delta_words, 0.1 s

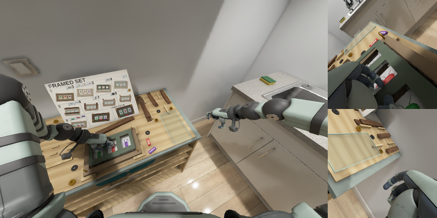R 266 480 345, 0 100 -1, -58 0 82, 39, tips 12 4 96, 13 74 97, 6 36 62, -8 34 55. L -304 557 235, 3 99 -13, -92 -2 -38, 10, tips 14 -23 91, 15 -53 91, 5 -37 54, -9 -35 48. Base. Head 0 47. Camera 1450, 0 73 68, 100 0 0

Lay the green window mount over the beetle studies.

R right 0 open 1t500500500i500500500m500500499r500500499 L right 1 down 9 near 3 tipaway 0 close 10t500497499i500504498m500500500r500500500 B500500500
